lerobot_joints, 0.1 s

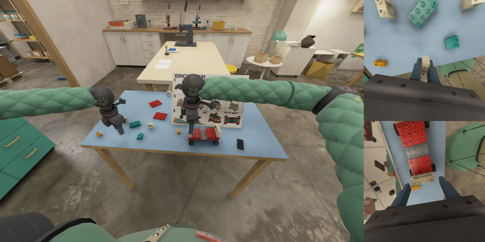R joints 86 31 -86 125 -92 94 -4, 563 16 112, 0 0 -100, -99 -13 0, 73. L joints 111 77 -119 135 87 -80 30, 527 375 65, 0 0 -100, -45 -89 0, 14. Torso joints 555. Base. Head 6 43. Camera 143 13 538, 72 8 -69, 11 -99 0
{"right_j1.pos": 85.8, "right_j2.pos": 30.8, "right_j3.pos": -85.6, "right_j4.pos": 125.0, "right_j5.pos": -92.0, "right_j6.pos": 93.6, "right_j7.pos": -3.6, "right_grip.pos": 66, "left_j1.pos": 111.2, "left_j2.pos": 77.3, "left_j3.pos": -119.4, "left_j4.pos": 134.8, "left_j5.pos": 86.6, "left_j6.pos": -80.5, "left_j7.pos": 29.9, "left_grip.pos": 13, "t1.pos": 554.6, "forward.pos": 0.0, "left.pos": 0.0, "turn_left.pos": 0.0, "pan.pos": 6.1, "tilt.pos": 43.1}

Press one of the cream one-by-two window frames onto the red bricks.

{"right_j1.pos": 87.9, "right_j2.pos": 29.3, "right_j3.pos": -83.7, "right_j4.pos": 122.9, "right_j5.pos": -89.0, "right_j6.pos": 95.1, "right_j7.pos": -7.1, "right_grip.pos": 30, "left_j1.pos": 114.8, "left_j2.pos": 75.4, "left_j3.pos": -118.8, "left_j4.pos": 135.2, "left_j5.pos": 90.6, "left_j6.pos": -82.3, "left_j7.pos": 29.0, "left_grip.pos": 0, "t1.pos": 555.0, "forward.pos": 0.0, "left.pos": 0.0, "turn_left.pos": 0.0, "pan.pos": 6.2, "tilt.pos": 43.1}
